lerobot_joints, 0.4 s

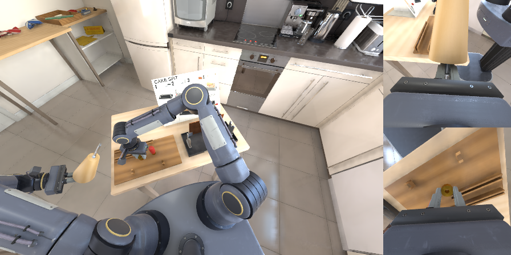R joints -15 72 46 86 -65 70 -73, 402 133 818, 0 0 -100, 39 92 0, 29. L joints 39 48 -18 78 35 95 23, 381 389 832, -1 -88 -47, -100 1 0, 9. Torso joints 470. Base. Camera 42 -22 1474, 55 -20 -81, -34 -94 0
{"right_j1.pos": -14.8, "right_j2.pos": 71.7, "right_j3.pos": 45.6, "right_j4.pos": 86.0, "right_j5.pos": -64.7, "right_j6.pos": 70.0, "right_j7.pos": -72.8, "right_grip.pos": 26, "left_j1.pos": 39.4, "left_j2.pos": 48.0, "left_j3.pos": -18.4, "left_j4.pos": 78.0, "left_j5.pos": 34.9, "left_j6.pos": 94.5, "left_j7.pos": 23.3, "left_grip.pos": 8, "t1.pos": 470.0, "forward.pos": 0.0, "left.pos": 0.0, "turn_left.pos": 0.0}

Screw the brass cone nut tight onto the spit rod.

{"right_j1.pos": -15.1, "right_j2.pos": 69.8, "right_j3.pos": 47.2, "right_j4.pos": 85.5, "right_j5.pos": -63.0, "right_j6.pos": 72.4, "right_j7.pos": -73.6, "right_grip.pos": 1, "left_j1.pos": 39.6, "left_j2.pos": 48.2, "left_j3.pos": -18.3, "left_j4.pos": 77.7, "left_j5.pos": 35.0, "left_j6.pos": 95.1, "left_j7.pos": 23.3, "left_grip.pos": 0, "t1.pos": 470.5, "forward.pos": -0.1, "left.pos": 0.1, "turn_left.pos": 0.0}
